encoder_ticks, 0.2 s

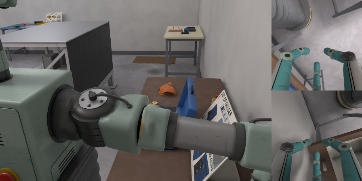R joints 108 97 -135 87 -111 74 107, 265 -650 97, -1 0 -100, 72 69 0, 34, tips 0 -25 146, 22 12 147, -22 12 147. L joints 79 56 -97 130 -135 98 143, 365 244 161, 0 0 -100, -14 99 0, 42, tips 0 29 147, 25 -14 147, -25 -14 146. Torso joints 466. Base. Camera -352 -403 735, 89 23 -40, 23 -97 -4
3276,3149,509,3037,780,2889,3265,34,0,-25,146,22,12,147,-22,12,147,2947,2686,948,3523,513,3166,3674,42,0,29,147,25,-14,147,-25,-14,146,466,0,0,2048

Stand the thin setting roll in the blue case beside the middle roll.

3242,3054,480,2947,899,2820,3244,34,0,-25,146,21,13,146,-21,13,146,2948,2687,948,3525,512,3166,3675,42,0,29,147,25,-15,147,-25,-14,146,466,0,0,2048
